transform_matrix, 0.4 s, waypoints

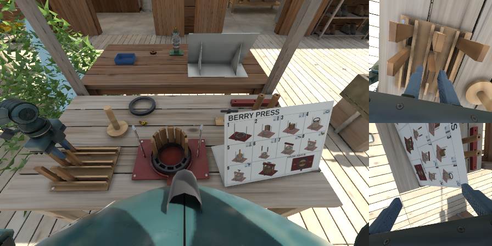R 337 -459 393, 35 1 -94, 93 7 35, 110. L 403 446 134, 0 0 -100, 100 1 0, 28. Base. Head 0 49. Camera 108 0 629, 66 0 -75, 0 -100 0
right matrix: -0.068 0.935 0.349 0.337 0.998 0.070 0.008 -0.459 -0.017 0.349 -0.937 0.393; gripper: 0.110
left matrix: -0.011 1.000 0.000 0.403 1.000 0.011 0.003 0.446 0.003 0.000 -1.000 0.134; gripper: 0.028
base: 0.000 0.000 0.000
head: 0.000 0.848

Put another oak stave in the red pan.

left matrix: -0.010 1.000 0.001 0.404 1.000 0.010 0.003 0.446 0.003 0.001 -1.000 0.134; gripper: 0.002
